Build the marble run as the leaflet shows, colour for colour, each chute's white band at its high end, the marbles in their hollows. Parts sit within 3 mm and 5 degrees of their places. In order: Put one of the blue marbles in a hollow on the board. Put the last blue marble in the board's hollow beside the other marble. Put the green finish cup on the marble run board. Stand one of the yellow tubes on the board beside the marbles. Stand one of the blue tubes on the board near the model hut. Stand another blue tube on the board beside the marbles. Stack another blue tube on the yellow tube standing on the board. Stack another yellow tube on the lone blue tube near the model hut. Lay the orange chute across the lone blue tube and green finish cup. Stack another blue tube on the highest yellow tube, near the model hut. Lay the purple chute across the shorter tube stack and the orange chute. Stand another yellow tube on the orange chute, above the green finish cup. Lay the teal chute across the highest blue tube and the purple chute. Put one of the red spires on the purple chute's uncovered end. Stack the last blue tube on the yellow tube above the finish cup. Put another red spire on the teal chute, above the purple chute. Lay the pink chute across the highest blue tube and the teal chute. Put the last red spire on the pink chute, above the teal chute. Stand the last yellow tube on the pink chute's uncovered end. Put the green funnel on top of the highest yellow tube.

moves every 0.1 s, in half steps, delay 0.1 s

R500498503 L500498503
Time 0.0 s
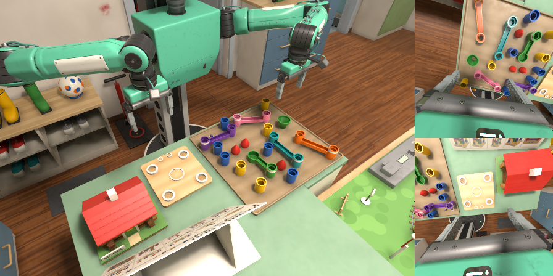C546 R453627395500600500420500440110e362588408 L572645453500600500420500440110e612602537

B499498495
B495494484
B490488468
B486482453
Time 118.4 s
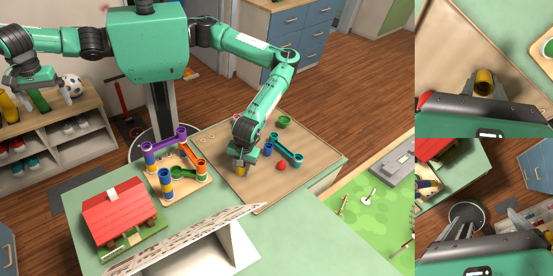C546 R367627414500600500402500478110e290587464 L525696399500600500410500544036e572628479

L494424499498498501500e500466497
L487404500500496500500e497462492
L474394495500494500500e487458482
L455404494500494500500e478458474
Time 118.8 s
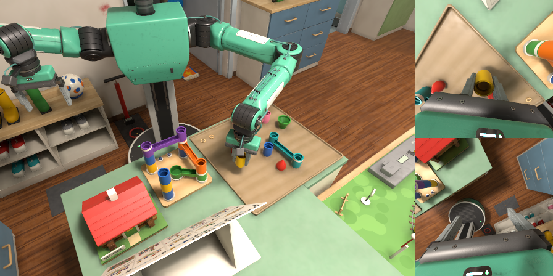C546 R367627414500600500402500478110e290588464 L522678399500600500409500541036e572620478

L436414488501494502500
L419430486500494500500
L407450483500494500500
L401464482500494500500
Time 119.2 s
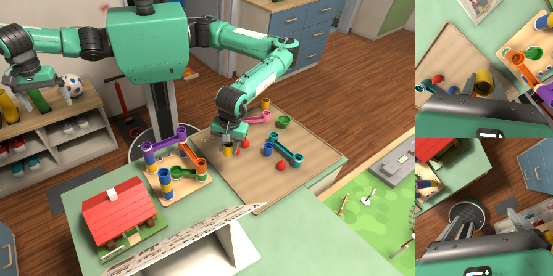C546 R367627414500600500402500478110e290588464 L505663395500600500407500537036e563613469

L407478483e441486449
L419488486500498500500
L446498491
L469506496
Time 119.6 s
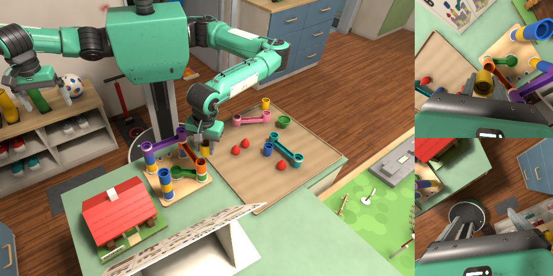C546 R367628414500600500402500478110e290588464 L488661392501600501406500535036e552611460

L490506500
hold
L502500503
hold
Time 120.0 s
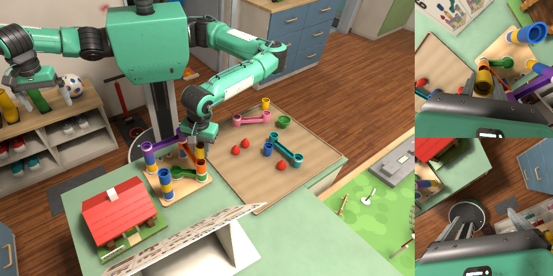C546 R367627414500600500402500478110e290588464 L487662392500600500406500535036e552611459

hold
L501498502
L501504502
L502516503
L502526503
L504528502
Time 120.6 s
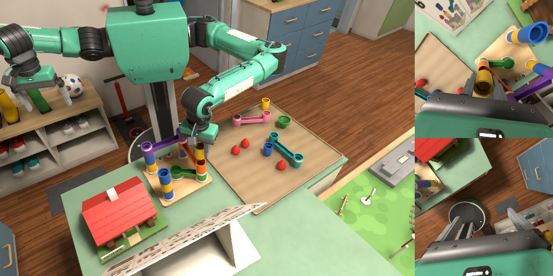C546 R367627414500600500402500478110e290588464 L487664392500600500406500535036e552613459

L504522502
L501514502
hold
hold
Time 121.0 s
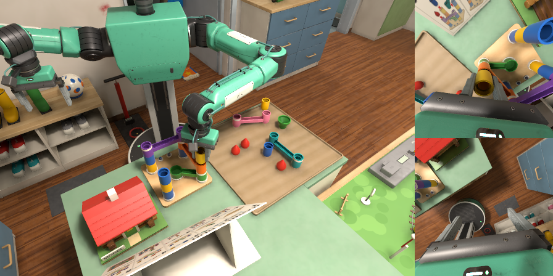C546 R367627414500600500402500478110e290588464 L487669392500600500406500535036e552615459

hold
L502502503
L502506503
L502512503
